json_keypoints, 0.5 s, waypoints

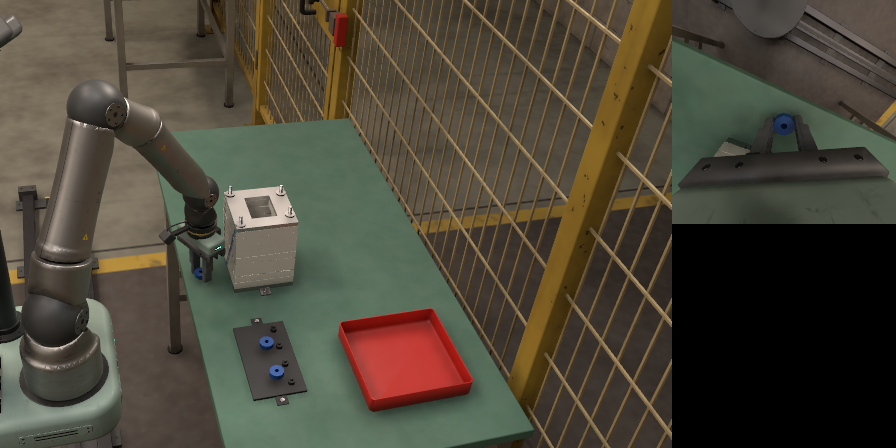R 349 252 15, 0 0 -100, -50 87 0, 29. Base. Camera 104 -1162 1281, 29 74 -61, 95 -30 10
{"arm": {"points": [349.2, 252.0, 135.0, 361.6, 230.7, 15.0, 337.3, 272.9, 14.9]}, "base": [0.0, 0.0, 0.000]}

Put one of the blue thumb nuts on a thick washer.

{"arm": {"points": [344.7, 251.6, 162.3, 350.2, 243.0, 42.4, 339.7, 260.0, 42.3]}, "base": [0.0, 0.2, 0.000]}
